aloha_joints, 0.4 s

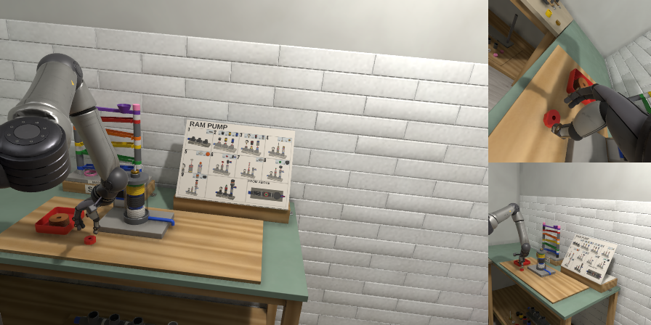R joints 117 3 -24 118 -69 54 14, 399 -211 64, 0 0 -100, 70 71 0, 42, tips 12 12 104, 20 67 105, 5 67 106, -8 34 55. Torso joints 800. Base. Camera -521 -266 611, 85 -40 -34, -40 -91 9
[2.039, 0.055, -0.411, 2.052, -1.200, 0.947, 0.236, 0.52, 0.012, 0.012, 0.104, 0.020, 0.067, 0.105, 0.005, 0.067, 0.106, -0.008, 0.034, 0.055, 0.800, 0.000, 0.000, 0.000]

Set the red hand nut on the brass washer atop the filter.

[1.954, 0.078, -0.391, 1.998, -1.158, 0.953, 0.184, 0.52, 0.013, 0.012, 0.104, 0.020, 0.067, 0.105, 0.005, 0.067, 0.105, -0.008, 0.034, 0.055, 0.800, 0.000, 0.000, 0.000]
